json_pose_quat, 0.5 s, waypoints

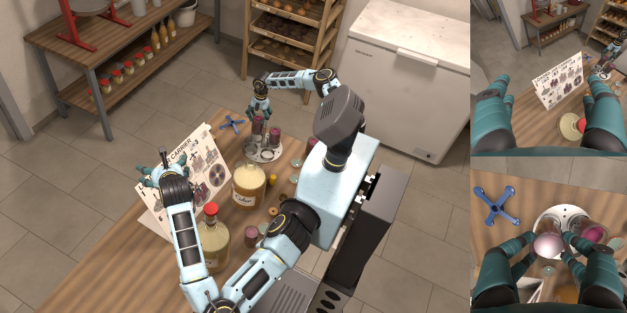R 512 -478 906, 0 0 -100, -99 -16 0, 39, tips 19 -27 130, 19 28 131, -19 27 130, -19 -27 130. L 471 240 1306, 63 -53 -57, -64 -76 0, 112, tips 19 66 131, 19 -66 131, -19 -66 131, -19 66 131. Base. Camera -41 764 2198, 31 -57 -76, -86 -51 4
{"right": {"position": [0.512, -0.478, 0.906], "rotation": [0.001, 0.761, -0.649, -0.001], "gripper": 0.039, "thumb": [0.019, -0.027, 0.130], "index": [0.019, 0.028, 0.131], "middle": [-0.019, 0.027, 0.130], "ring": [-0.019, -0.027, 0.130]}, "left": {"position": [0.471, 0.240, 1.306], "rotation": [0.157, 0.833, -0.305, 0.435], "gripper": 0.112, "thumb": [0.019, 0.066, 0.131], "index": [0.019, -0.066, 0.131], "middle": [-0.019, -0.066, 0.131], "ring": [-0.019, 0.066, 0.131]}, "base": [0.000, 0.000, 0.000]}

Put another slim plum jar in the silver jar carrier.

{"right": {"position": [0.510, -0.476, 0.903], "rotation": [-0.002, 0.758, -0.653, -0.002], "gripper": 0.024, "thumb": [0.018, -0.003, 0.122], "index": [0.021, -0.012, 0.112], "middle": [-0.017, -0.011, 0.112], "ring": [-0.017, 0.011, 0.112]}}
